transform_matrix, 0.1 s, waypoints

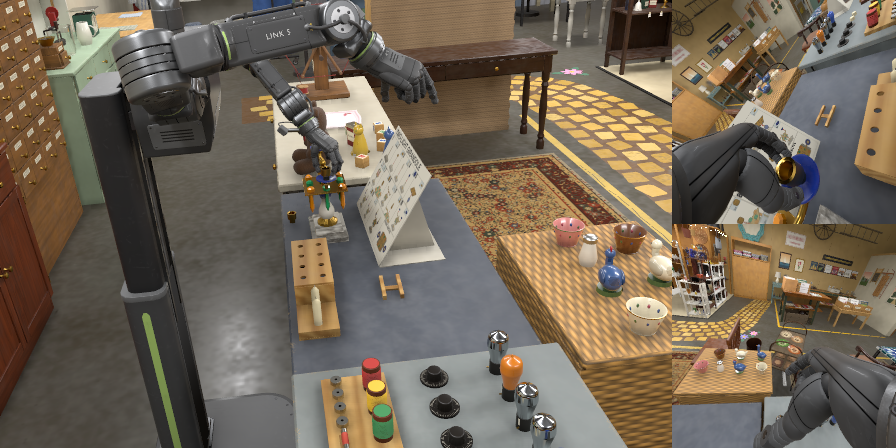R 502 -360 623, 21 44 -87, 90 -44 0, 53, tips 12 -5 104, 12 84 105, 5 37 62, -8 34 55, -18 33 50. L 376 224 259, -1 0 -100, -84 54 1, 35, tips 12 -15 104, 20 -63 106, 5 -63 105, -9 -34 55, -18 -33 50. Base. Camera 286 -1462 961, 6 89 -46, 99 -10 -7
right matrix: 0.382 0.899 0.213 0.502 0.786 -0.437 0.436 -0.360 0.486 0.001 -0.874 0.623; gripper: 0.053; thumb: 0.012 -0.005 0.104; index: 0.012 0.084 0.105; middle: 0.005 0.037 0.062; ring: -0.008 0.034 0.055; little: -0.018 0.033 0.050
left matrix: -0.535 -0.845 -0.007 0.376 -0.845 0.535 0.002 0.224 0.002 0.007 -1.000 0.259; gripper: 0.035; thumb: 0.012 -0.015 0.104; index: 0.020 -0.063 0.106; middle: 0.005 -0.063 0.105; ring: -0.009 -0.034 0.055; little: -0.018 -0.033 0.050
base: 0.000 0.000 0.000

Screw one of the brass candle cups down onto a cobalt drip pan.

right matrix: 0.375 0.901 0.217 0.502 0.785 -0.433 0.444 -0.360 0.494 0.004 -0.870 0.623; thumb: 0.012 -0.006 0.104; index: 0.012 0.083 0.105; middle: 0.005 0.037 0.061; little: -0.018 0.033 0.049
left matrix: -0.536 -0.844 -0.004 0.374 -0.844 0.536 0.002 0.224 0.000 0.005 -1.000 0.259; gripper: 0.025; thumb: 0.012 -0.022 0.104; index: 0.020 -0.055 0.106; middle: 0.005 -0.057 0.105; ring: -0.009 -0.034 0.056; little: -0.017 -0.033 0.049
